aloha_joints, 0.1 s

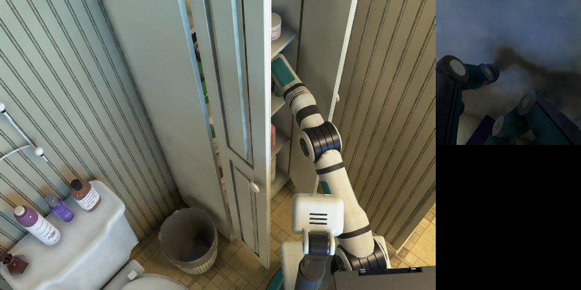R joints -16 53 46 70 37 44, 883 393 907, 55 76 -34, 56 -65 -51, 61, tips 0 -28 147, -20 7 93, 17 23 147, -35 48 147, -56 -18 147. Torso joints 378. Camera -305 296 2146, 52 7 -85, -3 -99 -10
[-0.287, 0.929, 0.811, 1.218, 0.654, 0.759, 0.39, 0.000, -0.028, 0.147, -0.020, 0.007, 0.093, 0.017, 0.023, 0.147, -0.035, 0.048, 0.147, -0.056, -0.018, 0.147, 0.378]

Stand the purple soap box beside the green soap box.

[-0.293, 0.953, 0.758, 1.093, 0.661, 0.870, 0.39, 0.000, -0.028, 0.147, -0.020, 0.007, 0.093, 0.016, 0.023, 0.147, -0.035, 0.048, 0.147, -0.056, -0.018, 0.146, 0.378]
